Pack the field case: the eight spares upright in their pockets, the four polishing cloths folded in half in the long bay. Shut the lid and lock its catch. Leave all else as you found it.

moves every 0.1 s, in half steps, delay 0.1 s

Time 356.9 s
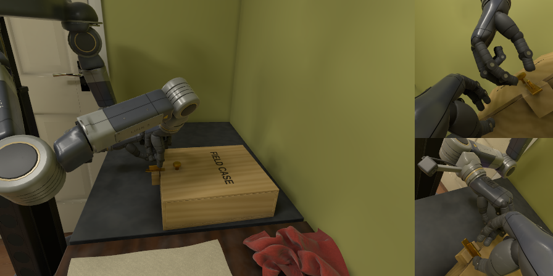C525 R468587399500600501446499584024t515527625i524566625m506567625r490540565l479539560e430556331 L463593421574565516436576487022t515473625i524433625m506439623r490460566l479461559e404588487

L496494500
hold
Lm500499500
R497498499t500496499i500504500m500504500 L498498501t500504500i500496501m500495500
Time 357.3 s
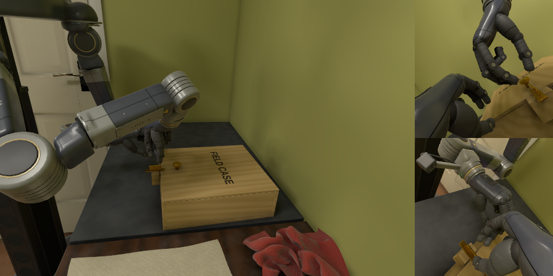C525 R468584399500600501446499584024t515527625i524566625m506567625r490540565l479539560e431555331 L462590421574565516436576487024t515473625i524433625m506434625r490460566l479461559e403588487

R495494494499504498500t500488499i500512500m500512500 L496492502t500512500i500488501m500487500
R494488485499508498500t500480500i500520500m500520500 L496484500499502503500t500520500i500480500m500480500
R494480476500514500500t500476500i500524500m500524500e484494479 L496476500t500524500i500477500m500476500
R493476470500520500500m500517500 L496470500499502503500
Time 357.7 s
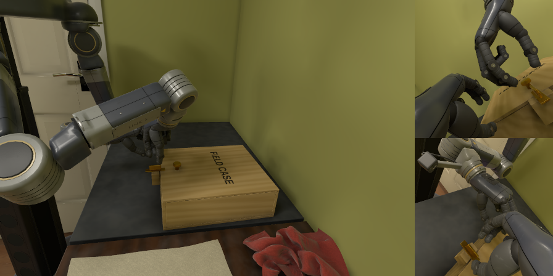C525 R468583397500600500449500586045t515517624i524577626m506578625r490540566l479539560e430555330 L462589421573566515435575487046t515483625i524422626m506422626r490460566l479461559e403588487

R491474466500520500500 L496468500500504504500
R491474466500520500500 L496466500500504504500
R491476466500520500500 L496466500499504503500
R489478465500520500500 L494468501499502503500
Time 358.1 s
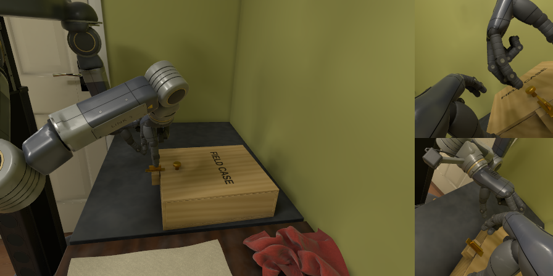C525 R466578390500600500462500593079t515500624i524594625m506594625r490540566l479539560e424555324 L461582420572568513433573488079t515500625i524406626m506406625r490460566l479461559e401589486

R489478465500522500500 L495468503499502503500
R488480464498524501500 L496466502499504503500
R490482463498524501500e466498477 L496466502499504503500
R490482463500524500500 L497468504499504503500
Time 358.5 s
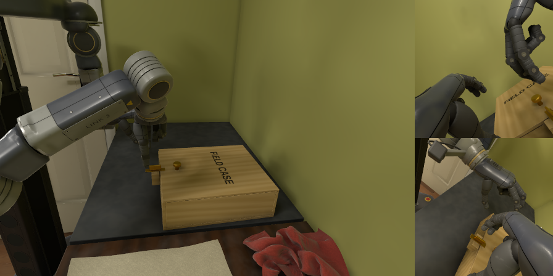C525 R464573381500600500478500598079t515499624i524594625m506594625r490540566l479539560e417556320 L460575420570570511430571489080t515501625i524406626m506405625r490460566l479461559e395589483

R488482464500524500500 L497468504499504503500
R488484464500524500500e462492475 L497468504499506503500e471500484
R488484464500524500500e458480468 L498466505499506503500e476500485
R489484461500524500500e460484476 L498466505
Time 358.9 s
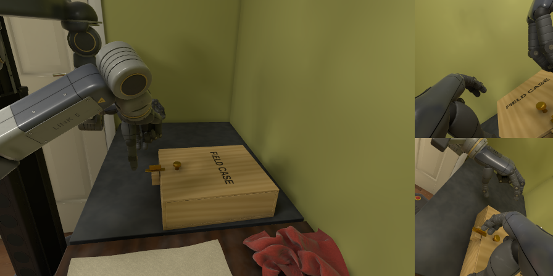C525 R462569373500600500497500600079t515499624i524594625m506594625r490540566l479539560e408555315 L460568420568572509428569492080t515501625i524406626m506405625r490460566l479461559e386589480

R490482463500524500500 L497468504498504501500
R489482465498524501500 L498468505499506503500
R490486472498518501500 L498474505
R493490481500512500500 L499482503500502500500
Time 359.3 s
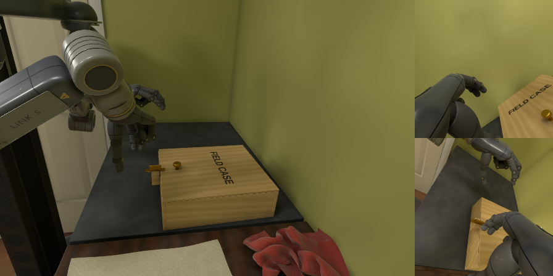C525 R460566364500600500516500599079t515499624i524594625m506594625r490540566l479539560e400554311 L460561421567574506426567494080t515501625i524406626m506405625r490460566l479461559e379588474

R495494491500508500500 L499490503
hold
hold
R499500503
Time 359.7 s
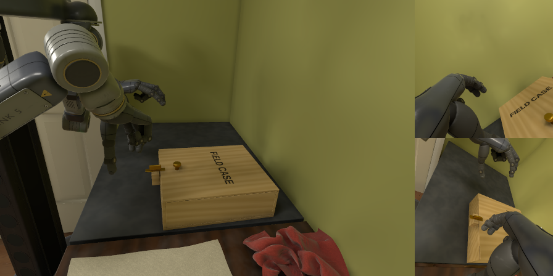C525 R459565361500600500522500598079t515499624i524594625m506594625r490541566l479539560e397554310 L460558421567574505426567495080t515501625i524406626m506405625r490460566l479461559e376587472

hold
hold
hold
hold
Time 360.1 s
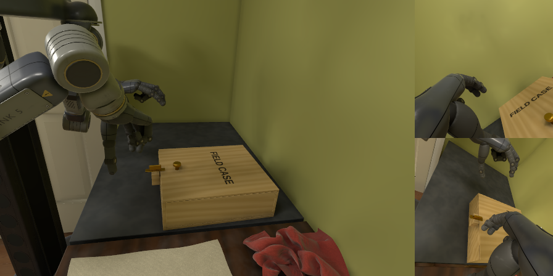C525 R459565361500600500522500598079t515499624i524594625m506594625r490540566l479539560e397554310 L460558421567574505426567495080t515501625i524406626m506405625r490460566l479461559e377588472

hold
hold
hold
